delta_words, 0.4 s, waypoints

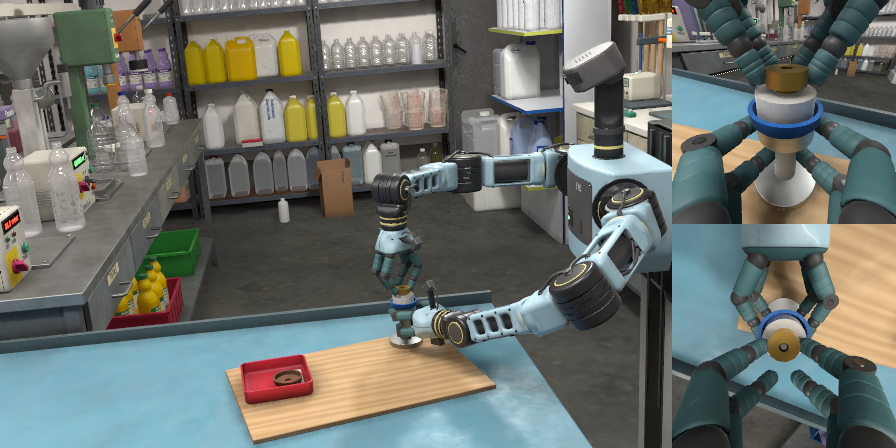R 85 627 1689, 0 100 0, -84 0 -54, 26, tips 19 -21 131, 19 21 131, -19 14 130, -19 -14 130. L 96 697 1669, -52 18 84, 85 0 53, 44, tips 19 32 130, 19 -29 131, -19 -15 131, -19 18 130. Base. Camera 771, -2 27 96, 100 8 0

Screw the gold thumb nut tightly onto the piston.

R right 16 away 2 cw 50 close 19t500537478i500449460m500458467r500542467 L right 0 tipaway 0 close 14t500463485i500553464m500547461r500452462 B500500500
